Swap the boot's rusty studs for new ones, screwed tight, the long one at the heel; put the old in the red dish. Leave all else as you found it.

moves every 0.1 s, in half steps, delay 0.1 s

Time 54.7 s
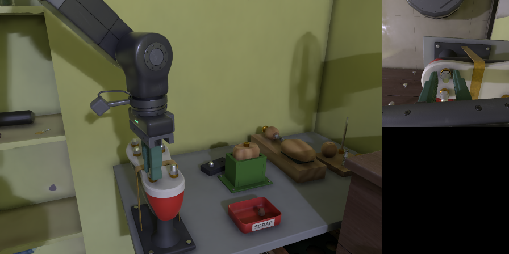C520 R480571381500600500444500583025e426441357

R498498499500388500500
R498500499500388500500
R498500499500388500500
R498500499500388500500
R500498500500388500500
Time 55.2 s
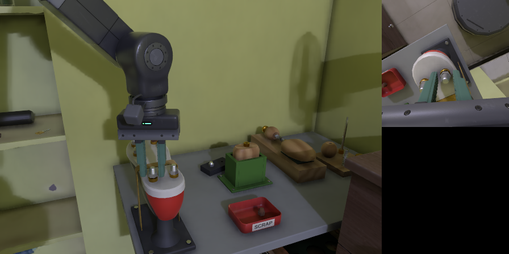C520 R480571381500600500400500494025e426441357

R500498500500388500500
R498500499500388500500
R498500499500392500500
R498498499500406500500
R498498499500426500500
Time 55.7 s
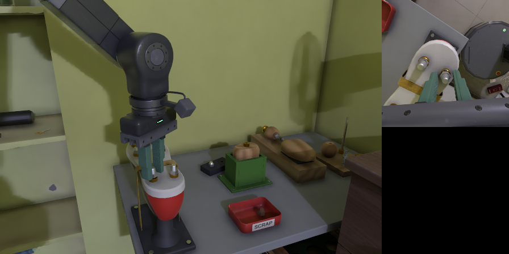C520 R480571381500600500454500411025e426441357

R498500499501458498500
R498500499
R498498499502498501500
R498498499502500501481
R500498500500500500500
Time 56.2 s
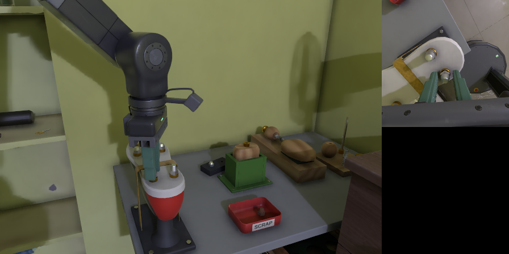C520 R480571381500600500488500401025e426441357

hold
R498500499
hold
hold
hold
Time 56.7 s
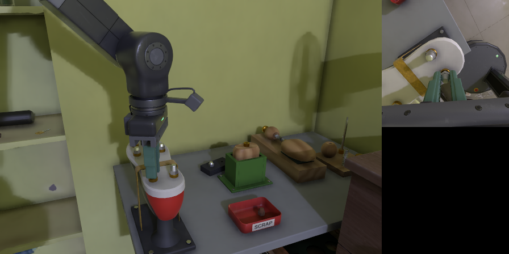C520 R480571381500600500488500401014e426441357

hold
R498500499500546500500
R498500499500592500500
R498500499500610500500
R498500499500612500500
R498500499500612500500
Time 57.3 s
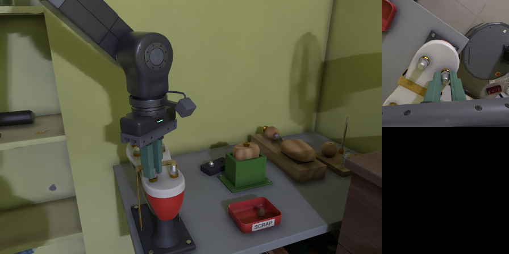C520 R480571381500600500439500421014e426441357

R498500499500612500500
R498500499500612500500
R498500499500612500500
R498500499500612500500
R500500500500612500500
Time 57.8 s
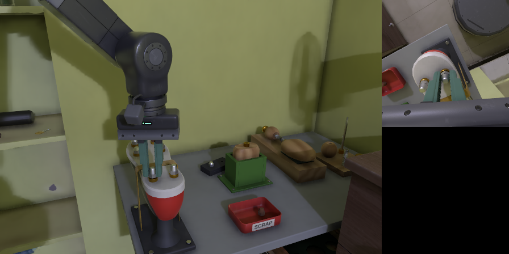C520 R480571381500600500401500513014e426441357

R500500500500612500500
R500500500500612500500
R500500500500612500500
R500500500500612500500
R500500500500612500500
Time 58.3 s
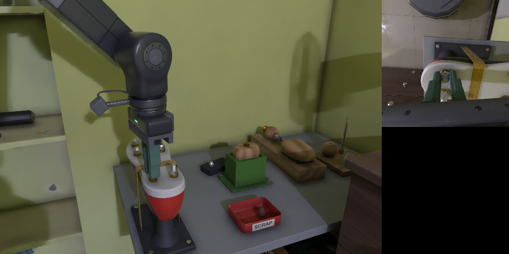C520 R480571381500600500461500592014e426441357

R500500500500612500500
R501500498500612500500
R501500498500612500500
R501500498500612500500
R501500498500612500500
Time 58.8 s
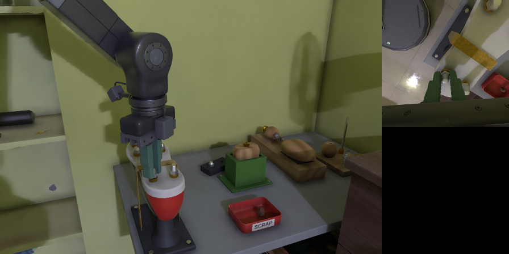C520 R480571381500600500559500581014e426441357

R499500497500612500500
R499500497500612500500
R499500497500612500500
R499500497498608499500
R499500497498594499500
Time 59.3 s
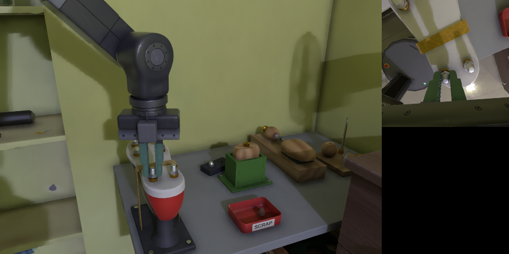C520 R480571381499600500599501490014e426441357

R499500497500574500511
R499500497500542500500
hold
R499500497498502499500
hold
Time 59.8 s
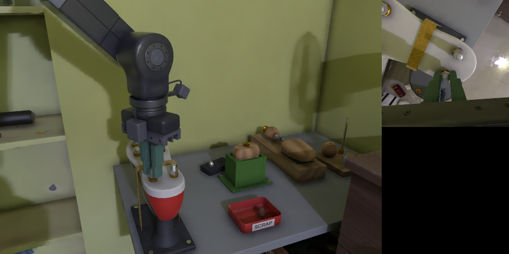C520 R480571381500600501580501439021e426441357

hold
R497498501500492500500
R498498499500454500500
R498500499500412500500
R498500499502392501500
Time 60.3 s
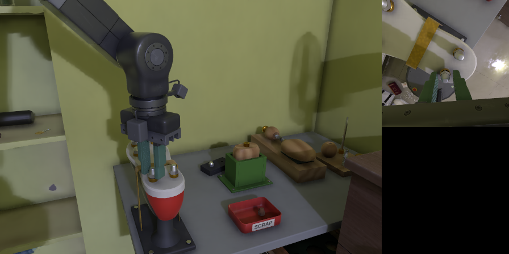C520 R480571381500600500587500451025e426441357

R498500499502388501500
R498498499500388500500
R498498499500388500500
R498498499500388500500
R500500500500388500500
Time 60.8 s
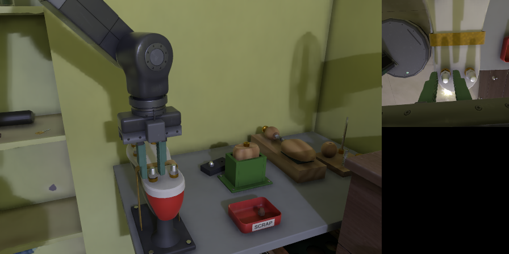C520 R480571381500600500587500549025e426441357

R498500499500388500500
R498500499502388501500
R498498499502388501500
R500498500500388500500
R498498499500388500500
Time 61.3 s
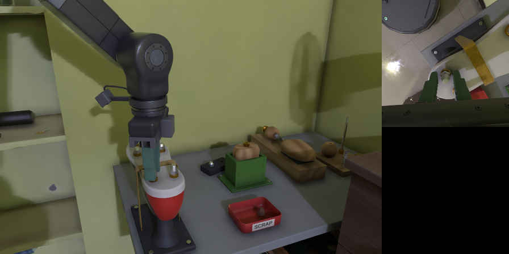C520 R480571381500600500502500600025e426441357

R498500499500388500500
R498500499500388500500
R498500499500388500500
R498498499500388500500
R498498499500388500500
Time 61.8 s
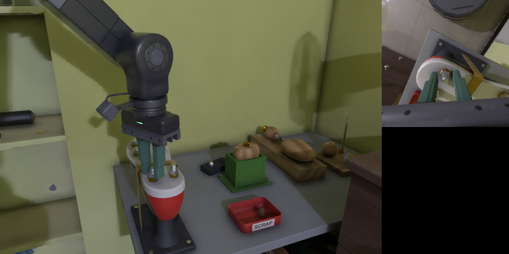C520 R480571381500600500415500553025e426441358

R498498499500388500500
R498500499500388500500
R498500499500390500500
R500500500502390501500
R500498500502388501500
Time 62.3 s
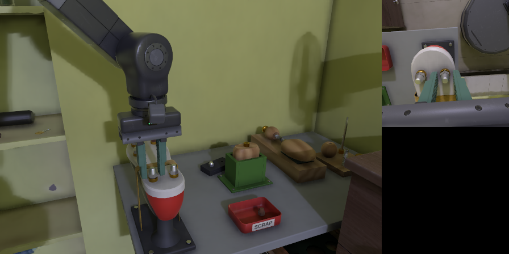C520 R480571381500600499411500454025e426441358

R499498497501390498500
R498498499501406498500
R498498499500426500500
R500500500500458500500
R498500499500486500500
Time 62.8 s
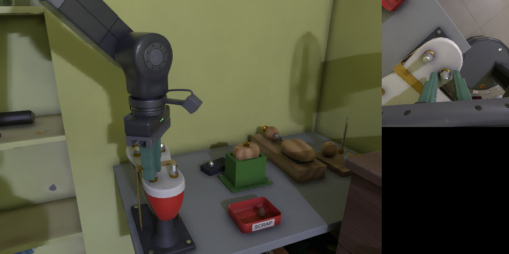C520 R480571381500600500481500402025e426441357

hold
R498498499500500500481
hold
hold
hold
hold
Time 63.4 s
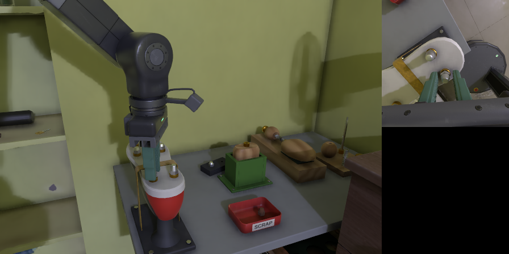C520 R480571381500600500488500401017e426441357

hold
hold
hold
R498500499500546500500
R498500499500592500500
R498500499500610500500
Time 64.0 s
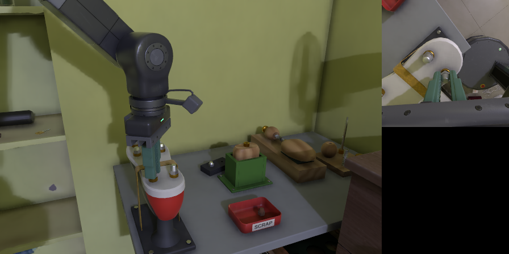C520 R480571381500600500465500406014e426441357

R498500499500612500500
R498500499500612500500
R498500499498612499500
R498500499498612499500
R498500499500612500500
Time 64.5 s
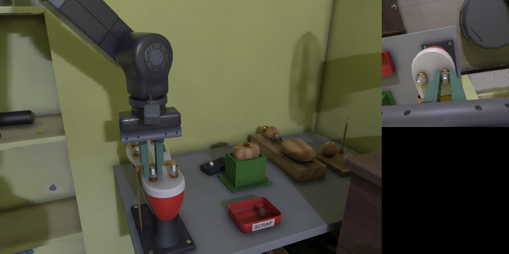C520 R480571381500600500402500482014e426441357

R498500499500612500500
R498500499500612500500
R498500499500612500500
R498500499500612500500
R498500499500612500500
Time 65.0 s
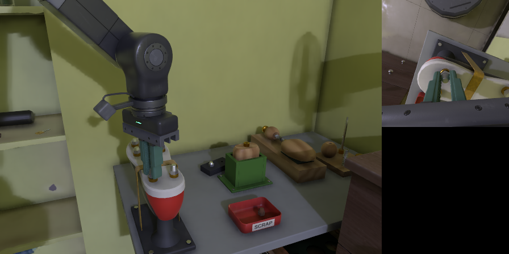C520 R480571381500600500434500575014e426441357

R498500499500612500500
R498500499500612500500
R498500499500612500500
R498500499500612500500
R498500499500612500500
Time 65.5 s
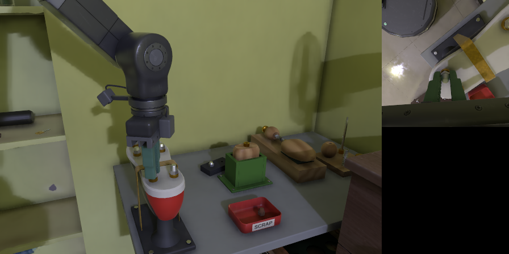C520 R480571381500600500532500595014e426441357

R499500497500612500500
R499500497500612500500
R499500497500612500500
R498500499500612500500
R498500499500612500500
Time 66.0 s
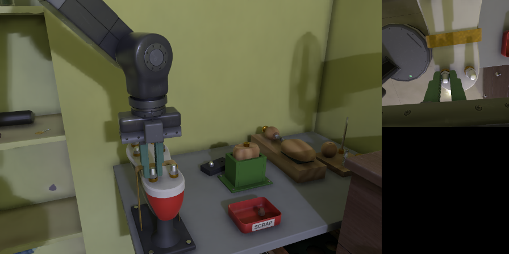C520 R480571381500600500598500521014e426441357

R498500499500608500500
R499500497500594500500
R499500497500574500511
R498500499500542500500
hold
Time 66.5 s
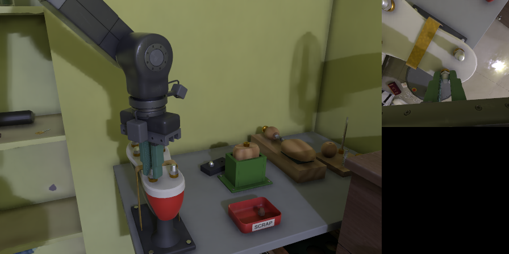C520 R480571381500600500581500441016e426441357

R498498499500502500500
R498498499500492500500
R500498500500454500500
R500500500500412500500
R498500499500392500500
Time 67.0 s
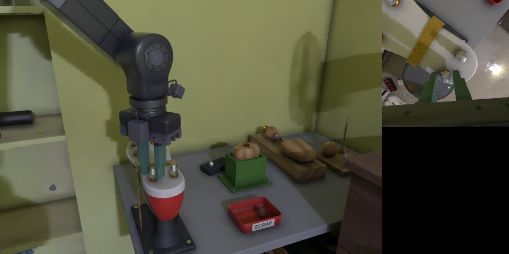C520 R480571381500600500591500459025e426441357

R498500499500388500500
R498498499500388500500
R498498499500388500500
R498498499500388500500
R499500497502388501500
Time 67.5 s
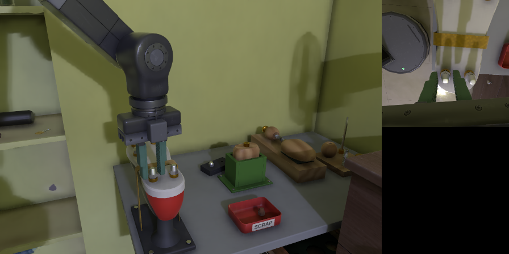C520 R480571381500600500582500558025e426441358

R499500497502388501500
R498500499500388500500
R497498501500388500500
R498498499500388500500
R501498498500390500500
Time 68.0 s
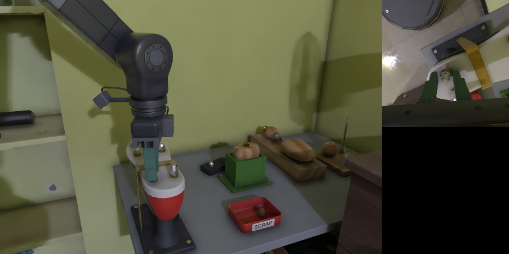C520 R480571381500600500492500600025e426441358

R500500500500390500500
R498500499500388500500
R498500499500388500500
R498498499500388500500
R498498499500388500500
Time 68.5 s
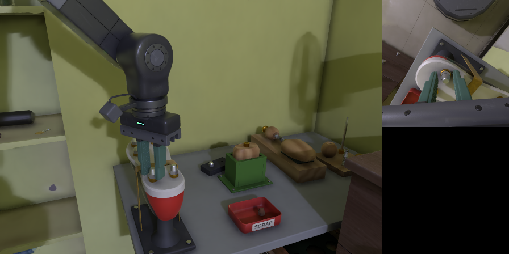C520 R480571381500600500410500544025e426441358

R498498499500388500500
R498500499500388500500
R498500499500388500500
R498500499502388501500
R500498500502388501500
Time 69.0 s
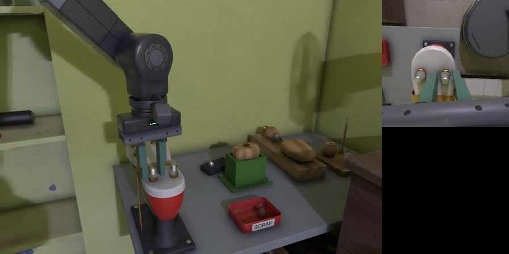C520 R480571381500600500417500445025e426441358

R500498500500392500500
R498498499501406498500
R498500499501426498500
R498500499500458500500
hold
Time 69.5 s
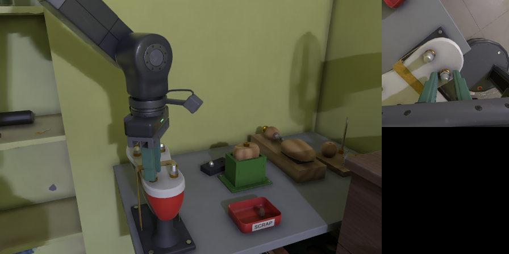C520 R480571381500600500485500401025e426441357

R498498499500498500500
R498498499500500500481
hold
hold
hold
hold
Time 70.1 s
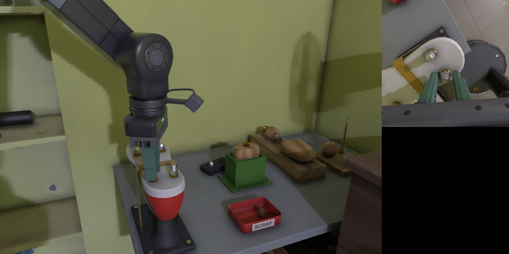C520 R480571381500600500488500401019e426441358

hold
hold
hold
R498500499500546500500
R498500499500592500500
R498500499500610500500
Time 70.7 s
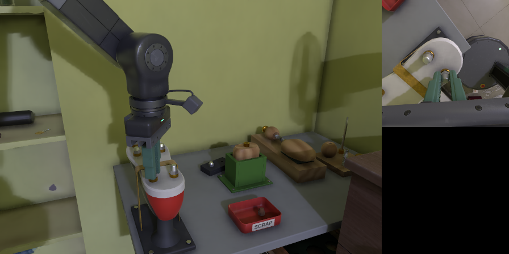C520 R480571381500600500465500406014e426441358

R498500499500612500500
R498500499500612500500
R498500499498612499500
R498500499498612499500
R498500499500612500500
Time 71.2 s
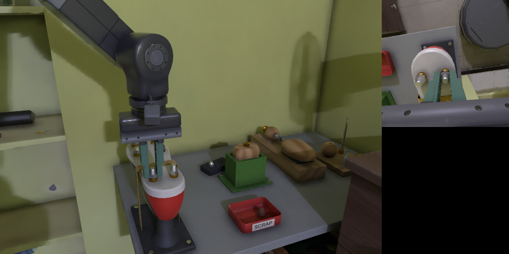C520 R480571381500600500402500482014e426441358

R498500499500612500500
R498500499500612500500
R498500499500612500500
R498500499498612499500
R498500499500612500500
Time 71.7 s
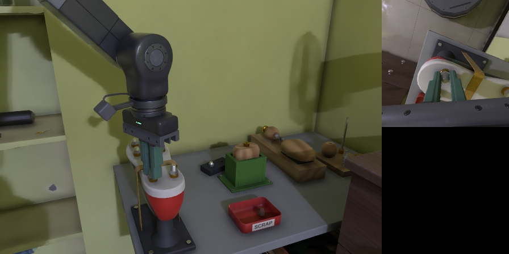C520 R480571381500600500434500575014e426441357

R498500499500612500500
R498500499500612500500
R498500499500612500500
R498500499500612500500
R498500499500612500500
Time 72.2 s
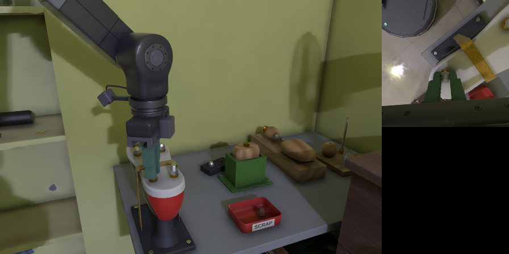C520 R480571381500600500532500595014e426441358

R498500499500612500500
R498500499500612500500
R498500499500612500500
R498500499500612500500
R498500499500612500500
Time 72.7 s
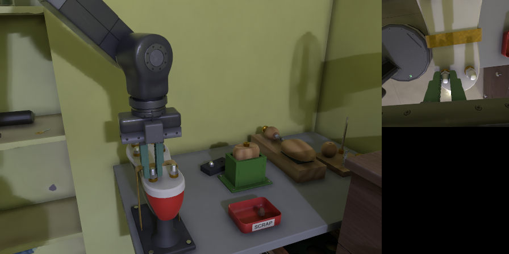C520 R480571381500600500598500521014e426441358

R498500499500608500500
R498500499500594500500
R498500499500574500511
R498500499500542500500
hold
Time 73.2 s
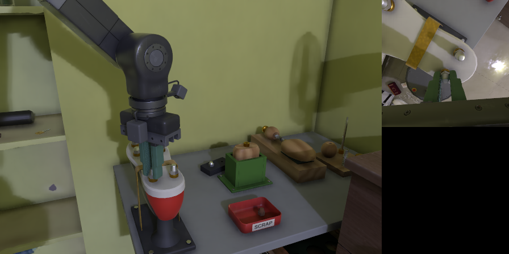C520 R480571381500600500581500441014e426441357

R498500499500502500500
hold
hold
R500498500500492500500
R500498500500456500500
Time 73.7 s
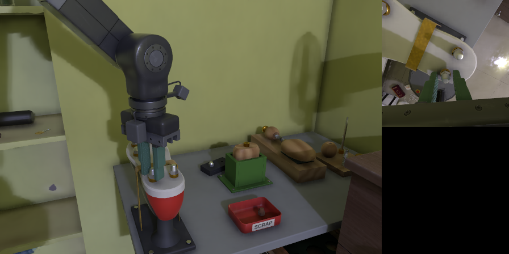C520 R480571381500600500580500440025e426441358

R498498499500416500500
R498498499500396500500
R498498499500392500500
R498500499500392500500
R498500499500392500500
